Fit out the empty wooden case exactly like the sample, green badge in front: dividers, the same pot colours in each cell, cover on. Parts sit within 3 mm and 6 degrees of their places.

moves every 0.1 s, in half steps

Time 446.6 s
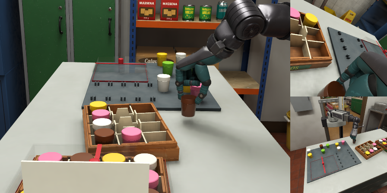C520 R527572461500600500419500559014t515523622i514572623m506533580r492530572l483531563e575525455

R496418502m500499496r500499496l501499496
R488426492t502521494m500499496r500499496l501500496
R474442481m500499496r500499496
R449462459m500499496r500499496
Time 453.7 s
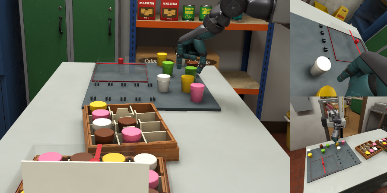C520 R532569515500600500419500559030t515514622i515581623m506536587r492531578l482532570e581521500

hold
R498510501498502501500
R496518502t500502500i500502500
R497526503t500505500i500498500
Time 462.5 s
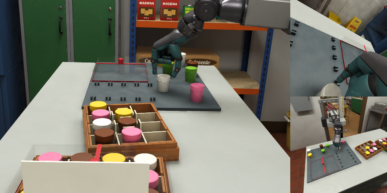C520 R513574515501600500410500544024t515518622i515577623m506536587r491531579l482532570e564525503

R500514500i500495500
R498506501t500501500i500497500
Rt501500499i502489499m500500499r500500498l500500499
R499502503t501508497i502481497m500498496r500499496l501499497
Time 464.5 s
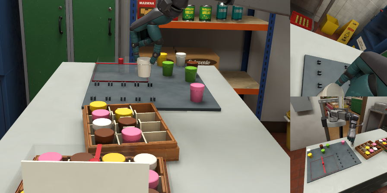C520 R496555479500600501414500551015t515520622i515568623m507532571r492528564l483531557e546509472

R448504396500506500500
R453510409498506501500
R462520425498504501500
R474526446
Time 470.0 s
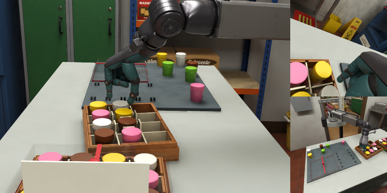C520 R485571455500600500417500556027t515516622i515580623m506536587r492531579l482532570e534523450

R520448559t500498500i500502500m499500500r500500499l500500501
R530464594t500502500i500499500m499500500l500500501
R537482615t500496501i500502500m500500501
R542494626
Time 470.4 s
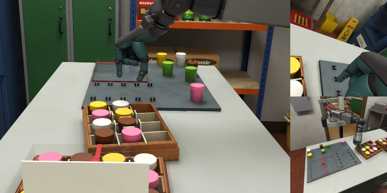C520 R491563473500600500417500556027t515517622i515580623m506536586r492531578l482532570e540516466

R543498627t500497500
R542500626500502500500
R542500626
R543498627502502499500
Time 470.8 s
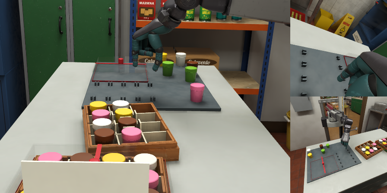C520 R500563501500600500417500556030t515514622i515582623m506536587r492531578l482532570e550516489

R542500626
R542500626500502500500
R542500626
R542500626502502499500
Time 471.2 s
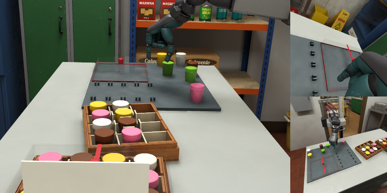C520 R509563528500600499418500557030t515514622i515582623m506536587r492531578l482532570e559516512

R542500626502504499500
R543500623
R542500626
R542500626
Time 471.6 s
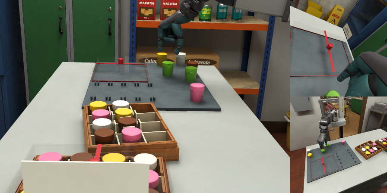C520 R519563555500600500418500558030t515514622i515582623m506536587r492531578l482532570e567516534

R543502627
R542504626500502500500
R541506622
R538510610502502499500
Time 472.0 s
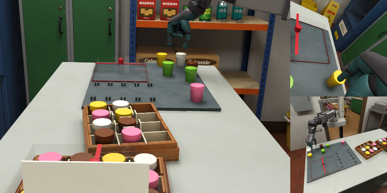C520 R528564582500600499419501558030t515514622i515582623m506536587r492531578l482532570e574516557

R531516591
R520522561
R510524533
R505518515
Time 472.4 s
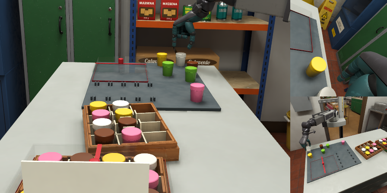C520 R533568597500600499419501559030t515514622i515582623m506536587r492531578l482532570e578520569

hold
hold
hold
hold
hold
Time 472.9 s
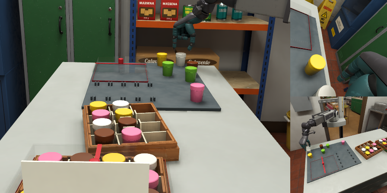C520 R533569597500600500419500559030t515514622i515582623m506536587r492531578l482532570e578521569

R498500496
hold
hold
hold
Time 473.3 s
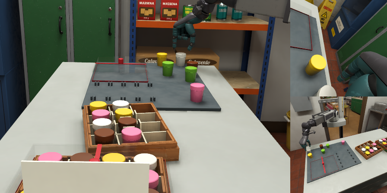C520 R533569597500600500419500559030t515514622i515582623m506536587r492531578l482532570e578521569

R496508500
R496518500t500501500i500502500
R496526500t500505500i500498500
R497528499t500508500i500494500
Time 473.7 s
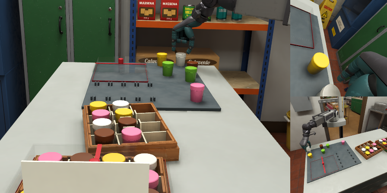C520 R533573597500600500419500559027t515516622i515581623m506536587r492531578l482532570e577523569

R497524499t500510500i500491500
R498514501501500502500i500491500
R500506500i500492500
Rt500495500
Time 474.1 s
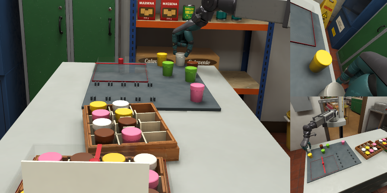C520 R533575597500600500419499559018t515522622i515574623m506536587r492531578l482532570e578526568

Rt500504498i501486498m500499497r500499497l501500498
Rt501514495i502481496m500498496r500499496l502499496
R498502501t502520494i503482496m500498496r500499496
Rt502524493i503481496m500498496r500499496l502499496
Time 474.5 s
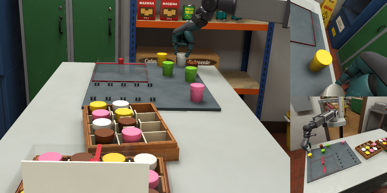C520 R533575597500600500419500559016t515520621i516569623m506534583r492530575l483531566e578526568

Ri503480496m500498496r500499496l502499496
R498502501t502522494m500499496r500499496l501499496
Ri502478495m500499496r500499496l501499496
Rm500499496r500499496
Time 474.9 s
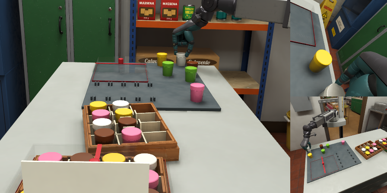C520 R533575597500600500419499559015t515521621i515569623m506533578r492529570l484529561e578526569

Rm501499496r500499496l501500498
Rt502520495m501499496r500499496
R500490500m500499496r500499496l500501499
R500466500
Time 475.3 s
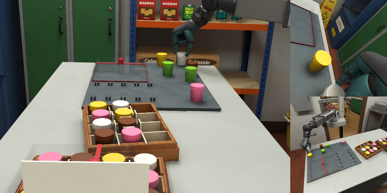C520 R533574597500600500419500559015t515520622i515569623m507532573r492528567l484530559e578526568

R498440501t503522493m500500497r500500497l500501499
R497422499
R496426482
R492442453t502521494m500501499r500501498l500501499
